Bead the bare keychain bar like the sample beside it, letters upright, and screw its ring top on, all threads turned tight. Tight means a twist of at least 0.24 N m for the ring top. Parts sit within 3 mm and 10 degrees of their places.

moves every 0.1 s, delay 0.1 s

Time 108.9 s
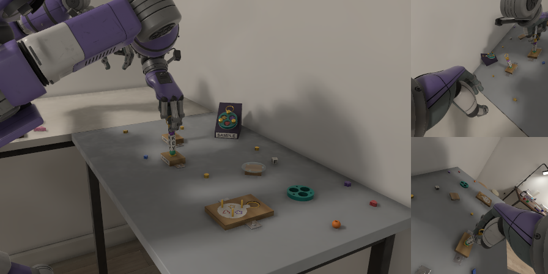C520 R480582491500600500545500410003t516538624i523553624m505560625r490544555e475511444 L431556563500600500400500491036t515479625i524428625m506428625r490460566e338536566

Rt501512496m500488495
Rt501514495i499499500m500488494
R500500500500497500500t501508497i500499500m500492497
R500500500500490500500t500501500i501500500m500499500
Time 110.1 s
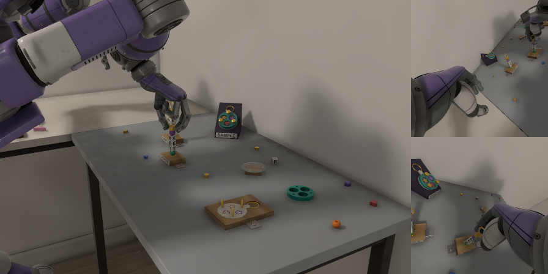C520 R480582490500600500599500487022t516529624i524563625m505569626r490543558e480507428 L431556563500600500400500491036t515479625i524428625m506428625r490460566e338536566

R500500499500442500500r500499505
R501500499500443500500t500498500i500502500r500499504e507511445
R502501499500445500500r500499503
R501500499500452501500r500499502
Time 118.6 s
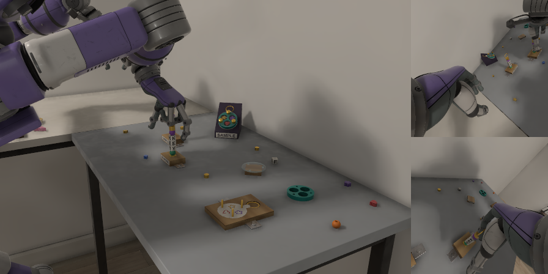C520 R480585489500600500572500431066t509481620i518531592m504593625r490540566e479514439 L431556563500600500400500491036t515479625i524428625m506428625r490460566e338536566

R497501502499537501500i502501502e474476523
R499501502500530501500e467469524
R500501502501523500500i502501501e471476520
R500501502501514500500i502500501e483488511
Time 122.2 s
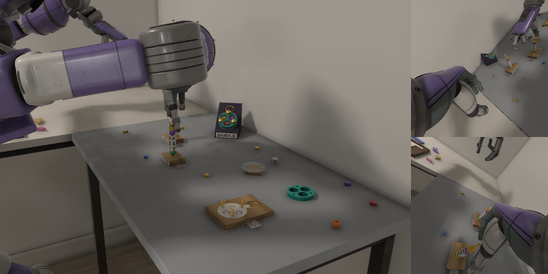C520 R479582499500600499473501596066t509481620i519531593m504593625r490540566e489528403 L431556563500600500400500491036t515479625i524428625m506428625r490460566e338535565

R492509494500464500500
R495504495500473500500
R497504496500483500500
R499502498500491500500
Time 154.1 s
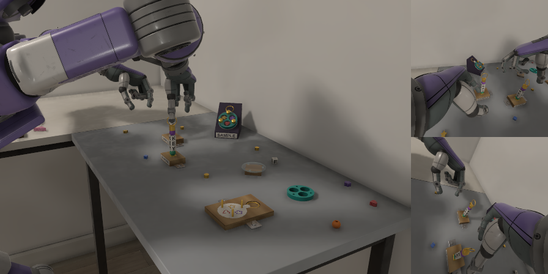C520 R483575498500600500525500597066t509481620i519531593m504593625r490540566e485512401 L453576528527581449412500453022t515479624i515428625m507456574r490460566e349544569

L482482528514510507500
L481482528514511507500
L482482528514510506500
L482481528514510505500
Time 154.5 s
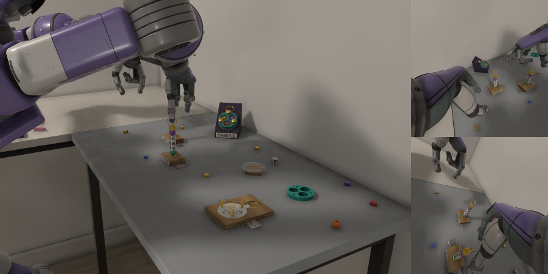C520 R483575498500600500525500597066t509481620i519531593m504593625r490540566e485512401 L445569541513592464406500467022t515479624i515428625m507456574r490460566e344540568

L482482529515510504500
L481482529515510504500
L481482529515510504500
L482483527515509503500
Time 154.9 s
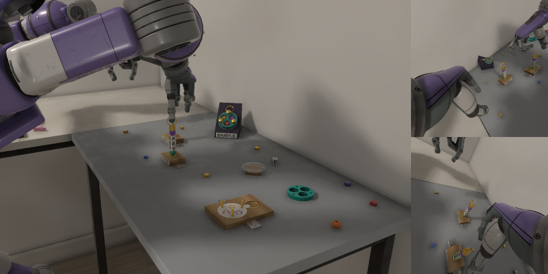C520 R483575498500600500525500597066t509481620i519531593m504593625r490540566e485512401 L437561553504598483402500480022t515479624i515428625m507456574r490460566e341538567

L485486523513508502500
L489490517509506502500
L494494509505503501500
L498498504
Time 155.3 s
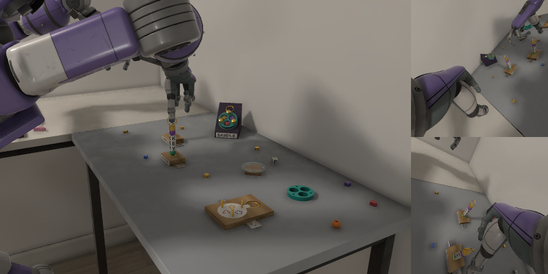C520 R483575498500600500525500597066t509481620i519531593m504593625r490540566e485512401 L431556563500600499400500491022t515479624i515428625m507456574r490460566e339537566

hold
hold
R498505501500492500500
R495509502500483500500
R493506502500473500500
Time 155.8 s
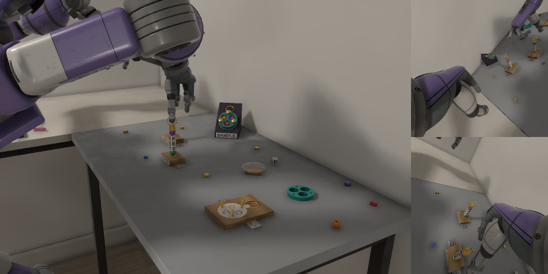C520 R483576499500600500520500598066t509481620i519531593m504593625r490540566e485513401 L431556564500600500400500491022t515479624i515428625m507456574r490460566e338536566

R490500501500465500500
R487499498500455500500e509536506
R486503496500448500500e508537516
R486505493500444500500
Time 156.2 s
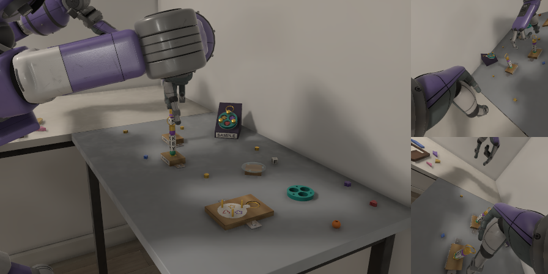C520 R478577499500600500472500596066t509481620i519531593m504593625r490540566e488523403 L431556563500600500400500491022t515479624i515428625m507456574r490460566e338537566

R486505491500442500500
R488505488500442499500e499515537
R491505486500441499500e496507539
R495506485499441499500e493502540
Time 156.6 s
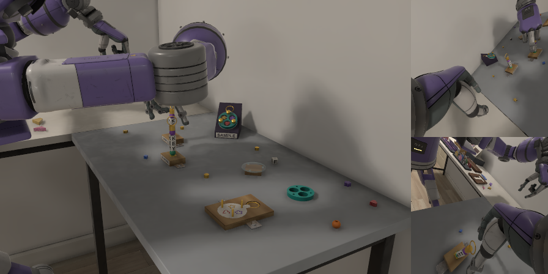C520 R473579495500600501411500545066t509481620i519531593m504593625r490540566e490534415 L431556563500600500400500491022t515479624i515428625m507456574r490460566e339537566

R497509483499441499500e492499537
R501509483499441499500e491496533
R505507484499442499500e490484530
R508506487499448498500e490476524
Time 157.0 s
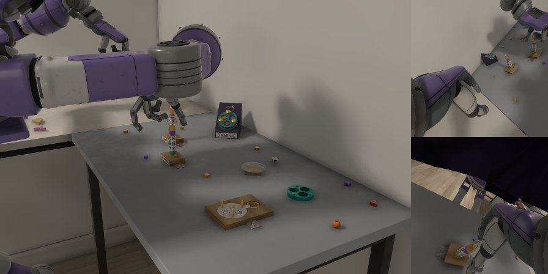C520 R471582489499600502407500463066t509481620i519531593m504593625r490540566e487534429 L431556563500600500400500491022t515479624i515428625m507456574r490460566e338536566

R509506491499458498500e491480517 Le501500500
R509506494499468499500e493484513
R507505497499476499500e494488508
R504504499499487499500e496493505
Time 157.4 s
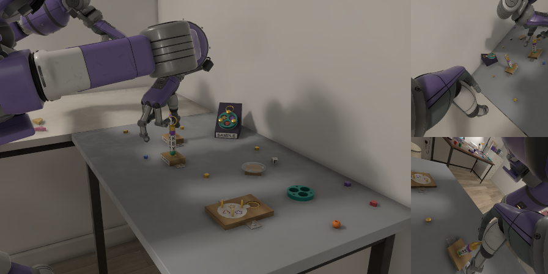C520 R474584484499600501448500415066t509481620i519531593m504593625r490540566e484526437 L431556563500600500400500491022t515479624i515428625m507456574r490460566e338536566

R501501500500495499500e499498502
hold
hold
hold
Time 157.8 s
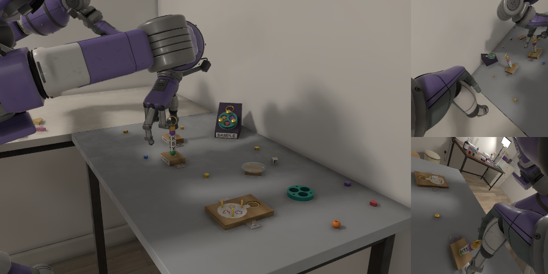C520 R475585484500600500458500409066t509481620i519531593m504593625r490540566e483525438 L431556563500600500400500491022t515479624i515428625m507456574r490460566e338536566

hold
Re501506499
Re503511499 Le501501500
Re503514499
R501500500500501500500
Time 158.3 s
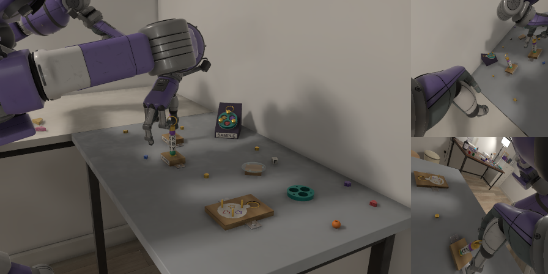C520 R475585484500600500458500409066t509481620i519531593m504593625r490540566e483527437 L431556563500600500400500491022t515479624i515428625m507456574r490460566e339537566

R500500501500502500500
R501499503500501500500e498496504
R502500504500498500500e496491507
R503500507
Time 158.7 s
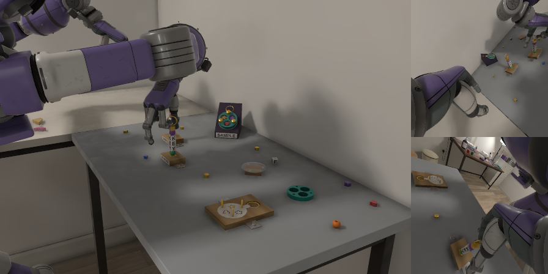C520 R476585484500600500457500410066t509481620i519531593m504593625r490540566e484529438 L431556563500600500400500491022t515479624i515428625m507456574r490460566e338537566

R503500509
R504499510500502500500
R504498511500505500500
R503499509500511500500
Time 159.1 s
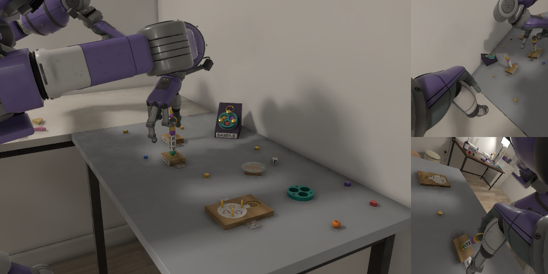C520 R477585488500600500457500410066t509481620i519531593m504593625r490540566e482528441 L431556563500600500400500491022t515479624i515428625m507456574r490460566e338536566

R502499507500518500500
R502499504500527500500
R502500503500535500500e506502487
R502501502501545500500
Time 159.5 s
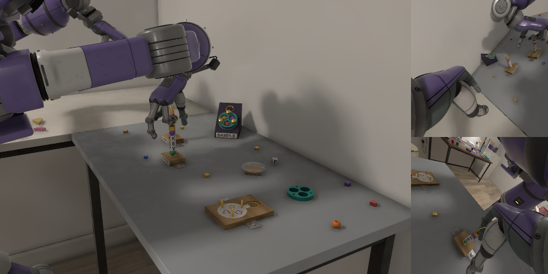C520 R478584491500600500436500423066t509481620i519531593m504593625r490540566e481529442 L431556563500600500400500491022t515479624i515428625m507456574r490460566e338536566

R503500502501553500500
R503500501500558500500
R503500500500560500500e514498448
R503500500501560500500
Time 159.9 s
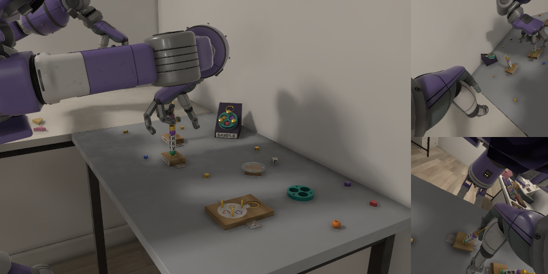C520 R479585492501600500401501485066t509481620i519531593m504593625r490540566e487531430 L431556563500600500400500491022t515479624i515428625m507456574r490460566e338536566

R503500499501560500500i500501501e507490443
R503500499501560501500
R503500498501559500500e496477452
R501499499502545500500i501501501
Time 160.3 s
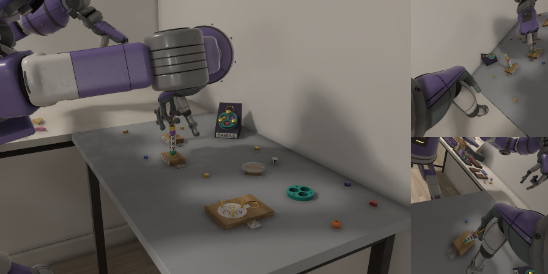C520 R481585492501600499425501566066t509481620i519531592m504593625r490540566e489527407 L431556563500600500400500491022t515479624i515428625m507456574r490460566e338537566

R499499499502527501500i501501502
R500500500501516501500i502500501 L500500500
R501500499500513500500
R500500499500513500500i501499500e495484497
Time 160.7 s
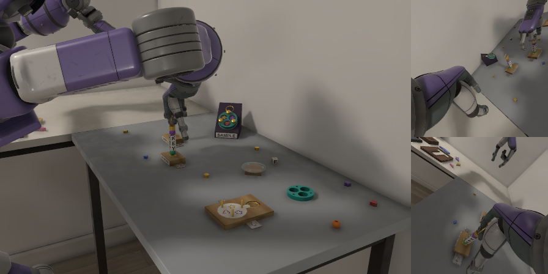C520 R481584491500600500463500593066t509481620i520531593m504593625r490540566e487520398 L431556563500600500400500491022t515479624i515428625m507456574r490460566e338537566

R500500499500513500500i499499499
R500500500500512500500i498499499
R500500500500512500500i498499498
R500499499500513500500i498500498
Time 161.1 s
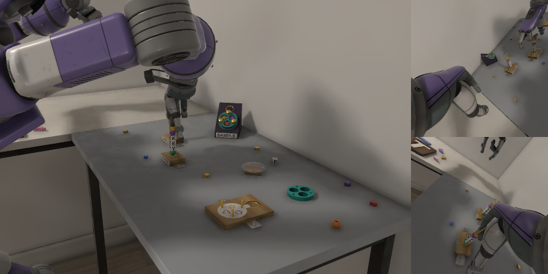C520 R481585491500600500481500598066t509481620i519530593m504593625r490540566e485514397 L431556563500600500400500491022t515479624i515428625m507456574r490460566e338537566

R501499499500515500500
R501500499500521500500i500501499e490475507
R500500499500526500500i502501500e491479506
R499500499500528500500i502501501e498495502
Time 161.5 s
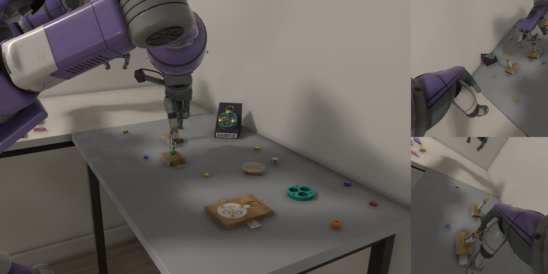C520 R481585491500600500504500600066t509481620i517531592m504593625r490540566e482506399 L431556563500600500400500491022t515479624i515428625m507456574r490460566e338537566

R499500499500531500500i502501502e506513499
R500500499500540500500i502501503e513527502
R500500498500550500500i502500504
R500500498500557500500
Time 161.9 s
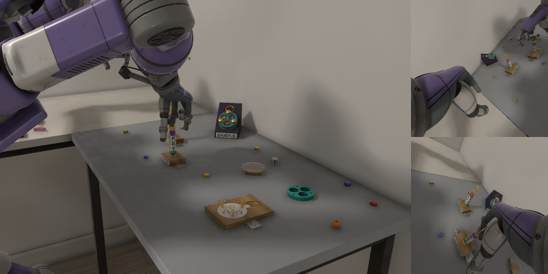C520 R481585490500600499548500588066t509481620i520531592m504593625r490540566e484509399 L431556563500600500400500491022t515479624i515428625m507456574r490460566e338537566

R499500499500559500500i500499503
R498501499500559500500i499500501e493495556
R498501499500556500500i498500498
R497501499499550500500i498502498e489499547
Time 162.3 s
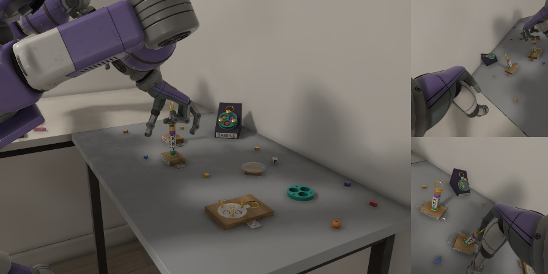C520 R481584489499600501597500525065t509481620i520530594m504593625r490540566e484510417 L431556563500600500400500491022t515479624i515428625m507456574r490460566e338537566

R497500500499544500500i499502498
R498500500499531500500i500502498
R499500500500520500500i502501498
R499500500500513500500i502500498
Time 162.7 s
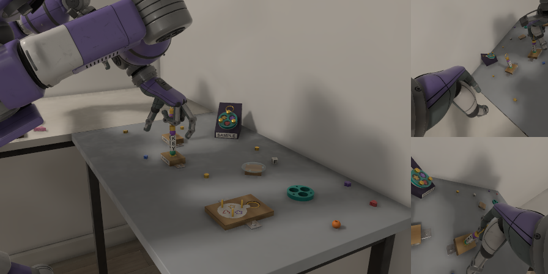C520 R480585489500600500594500466067t509481620i517532593m504593625r490540566e481510432 L431556563500600500400500491022t515479624i515428625m507456574r490460566e338536566

R499500500500511500500i502498499
R499500500499511500500i502496500
R499500500500511501500i502495499
R499500500500510501500i502495499e496496505
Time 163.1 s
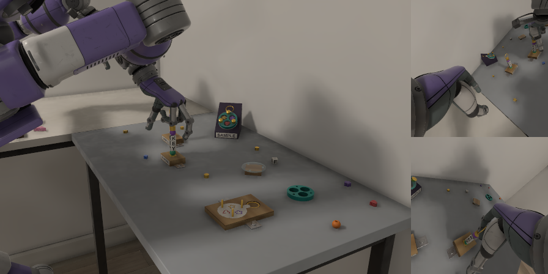C520 R479585489501600500587500451066t509481620i519532592m504593625r490540566e480511435 L431556563500600500400500491022t515479624i515428625m507456574r490460566e338536566

R500500500500509500500
R499499501500508500500i501499500
R499499501500508500500i500502499e496497506
R500500500500508500500i500504500
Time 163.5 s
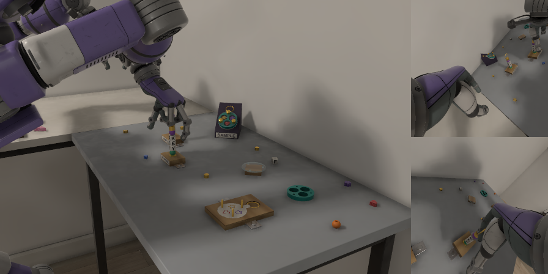C520 R479585489500600500580500440065t509481620i520528593m504593625r490540566e479511437 L431556563500600500400500491022t515479624i515428625m507456574r490460566e338537566

R500500500500499500500i500506501e501501499
Ri500506501e503503496
hold
Ri500501501
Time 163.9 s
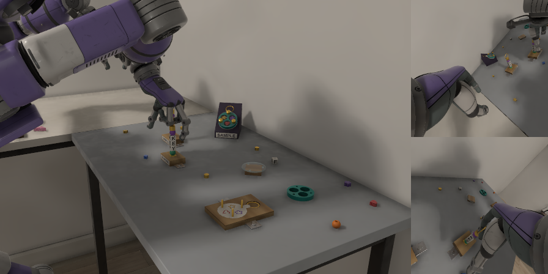C520 R479585489500600500580500440067t509481620i519533593m504593625r490540566e478511438 L431556563500600500400500491022t515479624i515428625m507456574r490460566e338537566

Ri501497501
R501500500500499500500i501494499
R501501499500491500500i501494498
R502501499500482500500i502494498
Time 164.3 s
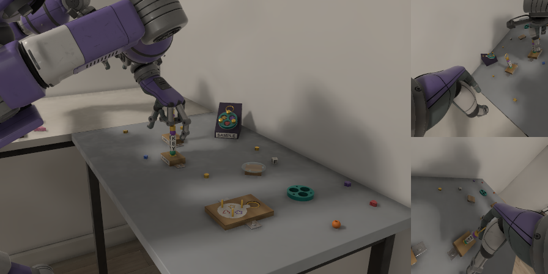C520 R479584489500600500580500440066t509481620i519532593m504593625r490540566e478511437 L431556563500600500400500491022t515479624i515428625m507456574r490460566e338537566

R503500499500475500500
R505500500500470500500i501499499
R507500500500466500500i499503500e506494474
R510501501500467500500i498506502
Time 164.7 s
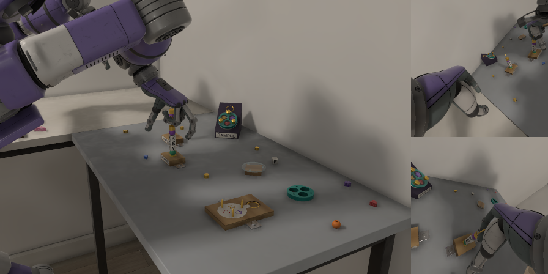C520 R481585489500600500596501471064t509481620i521527592m504593625r490540566e481510430 L431556563500600500400500491022t515479624i515428625m507456574r490460566e338537566

R512501503500469500500i499506502
R513501506500471500500i500503501
R512500508501474500500i500499500
R509498508501476500500e503501481
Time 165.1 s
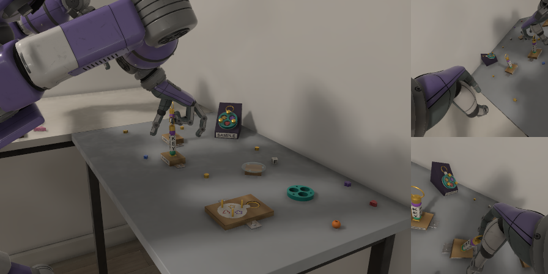C520 R485585490500600500599500517067t509481620i519533593m504593625r490540566e484510419 L431556563500600500400500491022t515479624i515428625m507456574r490460566e338537566

R506494507500479500500
R503491506500484499500
R501493504501491500500
hold
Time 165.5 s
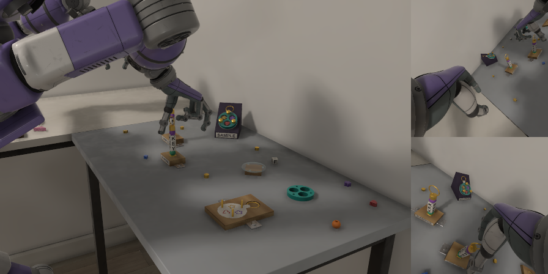C520 R488583493500600500589500545066t509481620i519531593m504593625r490540566e484510412 L431556563500600500400500491022t515479624i515428625m507456574r490460566e338536566

R500500500500500500500
hold
R500497500t505516505i502520522m502501500
R500488500t506513505i504560534m502507500
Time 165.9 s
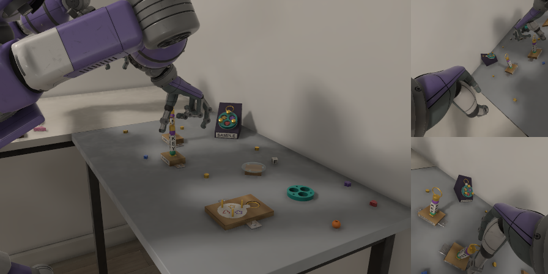C520 R488582494500600500588500548066t509481620i519531593m504593625r490540566e484510412 L431556563500600500400500491022t515479624i515428625m507456574r490460566e338536566

R500476499500499500500t505510504i504563528e499497491
R500465499500494500500i502544510e500499484
R501460496500489500500i501520498e501502477
R504460486500486500500m500501500e500503467
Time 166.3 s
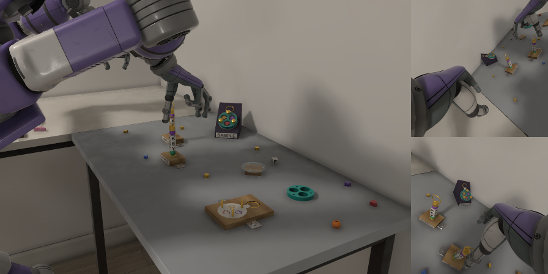C520 R488573493500600500586500551088t515493625i523592627m506600625r490540566e484509408 L431556563500600500400500491022t515479624i515428625m507456574r490460566e338537566

R506466475500484500500e500509457
R509476465500483500500e499517450
R510485459500483500500e495519447
R510490457499484501500e490516448
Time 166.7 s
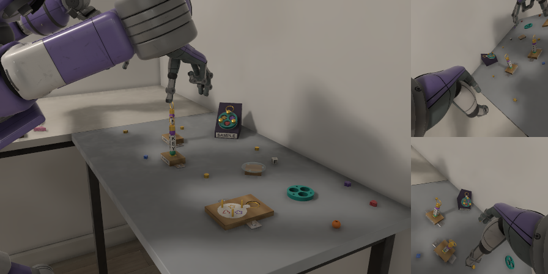C520 R490559484500600501573499569092t515493625i524600625m506600625r490540566e484512392 L431556563500600500400500491022t515479624i515428625m507456574r490460566e338537566

R509491461500485500500e487513455
R507493470500489500500
R505496480499493500500
R503499490499496500500
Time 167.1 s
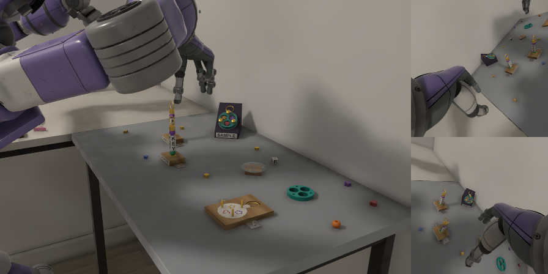C520 R494555468500600501557499582092t515493625i524600625m506600625r490540566e479519373 L431556563500600500400500491022t515479624i515428625m507456574r490460566e338536566

hold
hold
hold
hold
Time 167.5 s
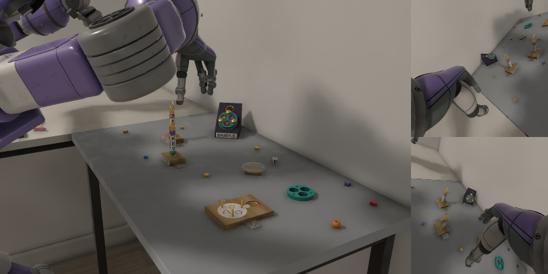C520 R494555465500600500554500584092t515493625i524600625m506600625r490540566e478520370 L431556563500600500400500491022t515479624i515428625m507456574r490460566e338536566

hold
hold
hold
hold
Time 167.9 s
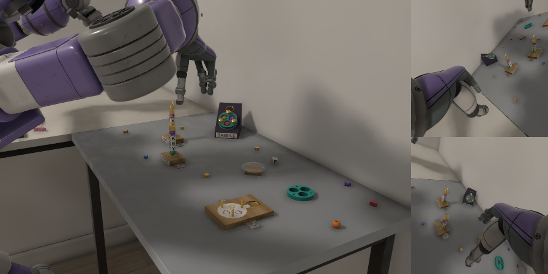C520 R494555465500600500554500584092t515493625i524600625m506600625r490540566e478520370 L431556563500600500400500491022t515479624i515428625m507456574r490460566e338536566

hold
hold
hold
hold
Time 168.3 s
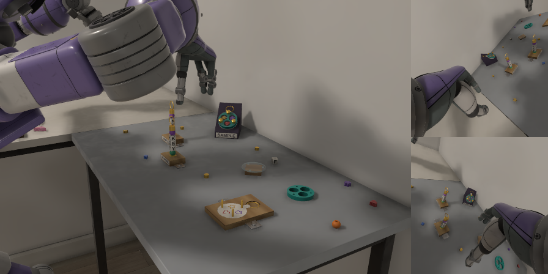C520 R494555465500600500554500584092t515493625i524600625m506600625r490540566e478520370 L431556563500600500400500491022t515479624i515428625m507456574r490460566e338536566

done
